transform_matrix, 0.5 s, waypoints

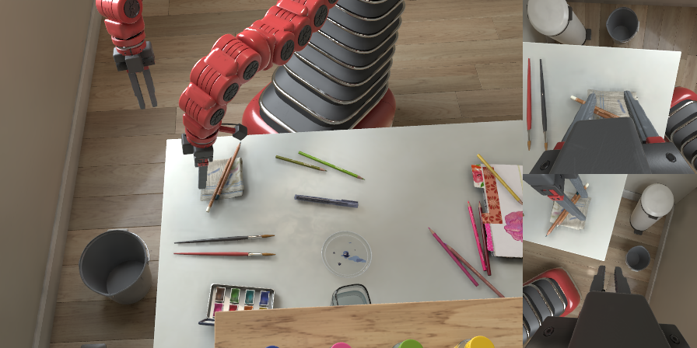R 666 5 132, 20 28 -94, 82 -57 0, 16. L 690 186 43, 16 -6 -98, -58 -81 -4, 50. Camera 1017 752 1110, -34 -37 -86, -68 73 -5
right matrix: 0.539 0.819 0.198 0.666 0.770 -0.574 0.278 0.005 0.341 0.002 -0.940 0.132; gripper: 0.016
left matrix: 0.796 -0.583 0.164 0.690 -0.581 -0.811 -0.065 0.186 0.171 -0.044 -0.984 0.043; gripper: 0.050

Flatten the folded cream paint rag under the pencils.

right matrix: 0.539 0.819 0.197 0.666 0.770 -0.574 0.277 0.005 0.341 0.002 -0.940 0.132
left matrix: 0.795 -0.592 0.134 0.690 -0.583 -0.806 -0.102 0.214 0.168 0.003 -0.986 0.115
